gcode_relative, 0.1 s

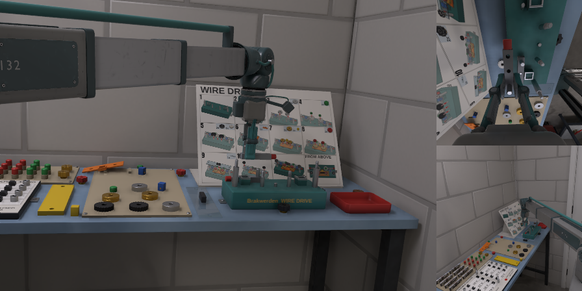R 656 -609 108, 0 0 -100, -100 0 0, 15. Base. Camera -416 -306 331, 96 -20 -19, -19 -98 6

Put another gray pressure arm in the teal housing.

G91 G1 X-6.5 Y-20.6 Z-0.8 A0.0 B0.0 C0.0 S8.5
